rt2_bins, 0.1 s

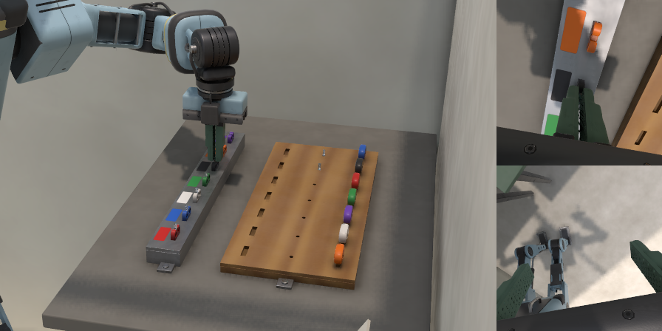R 331 -320 332, 0 0 -100, 0 -100 0, 110. L 282 479 58, 0 0 -100, 83 56 0, 4. Base. Camera 1327 -462 720, -64 63 -44, 70 72 1

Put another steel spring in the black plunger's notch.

0 128 128 128 128 128 128 0 128 128 128 128 128 128 214 128 128 128
